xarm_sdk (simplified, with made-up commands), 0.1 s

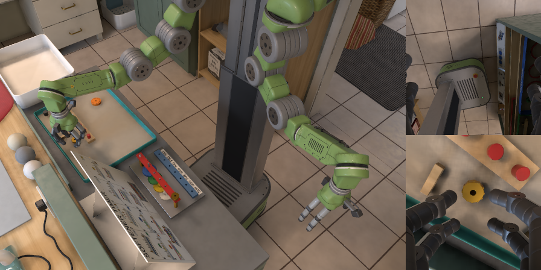R 591 -319 37, 0 0 -100, -50 87 0, 33, tips 18 -25 147, 18 25 146, -18 24 146, -18 -24 147. L 245 555 125, 0 0 -100, 96 -29 0, 126, tips 18 74 147, 18 -74 147, -18 -74 147, -18 74 147. Base. Camera 905 618 1135, -48 -42 -77, -68 73 2
right.set_servo_cartesian([591.0, -319.4, 36.8, 179.9, 0.0, -150.0])
right.set_gripper_position(224)
right.move_thumb(18.4, -24.6, 146.6)
right.move_index(18.4, 24.5, 146.4)
right.move_middle(-18.4, 24.2, 146.3)
right.move_ring(-18.4, -24.0, 146.8)
left.set_servo_cartesian([245.1, 555.0, 125.3, -179.8, 0.1, 73.2])
left.set_gripper_position(850)
left.move_thumb(18.4, 74.0, 146.6)
left.move_index(18.4, -74.1, 146.5)
left.move_middle(-18.4, -74.1, 146.5)
left.move_ring(-18.4, 74.1, 146.5)
base.move(0.0, 0.0, 0.0)

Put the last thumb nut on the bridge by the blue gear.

right.set_servo_cartesian([591.2, -318.8, 34.2, 179.9, 0.0, -150.0])
right.set_gripper_position(226)
right.move_thumb(17.9, -25.1, 146.4)
right.move_index(18.4, 24.6, 146.4)
right.move_middle(-18.4, 24.3, 146.3)
right.move_ring(-18.4, -24.3, 146.8)
